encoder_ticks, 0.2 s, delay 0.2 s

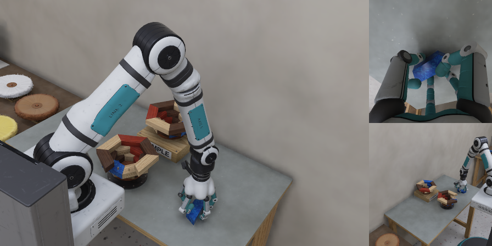R joints 28 38 122 0 20 56, 432 -199 19, 0 0 -100, 12 -99 0, 50, tips 0 -32 149, 26 -8 108, 20 27 149, -20 27 149, -25 -9 108. Torso joints 756. Base. Camera -454 -593 1048, 72 38 -58, 52 -85 8
2368,2477,3441,2044,2273,2680,50,0,-32,149,26,-8,108,20,27,149,-20,27,149,-25,-9,108,756,0,0,2048

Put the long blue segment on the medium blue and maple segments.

2368,2477,3441,2044,2273,2680,40,0,-24,149,26,-8,108,17,24,148,-18,24,149,-26,-9,109,756,0,0,2048
